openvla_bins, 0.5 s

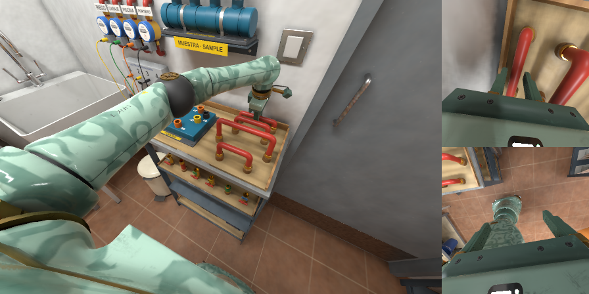R 279 24 104, 0 67 74, 91 31 -28, 110. L 157 -128 625, 12 50 86, -47 79 -40, 34. Camera 446, 0 -67 -74

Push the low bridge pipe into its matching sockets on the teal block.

128 128 128 128 128 128 255 129 130 131 129 128 128 79
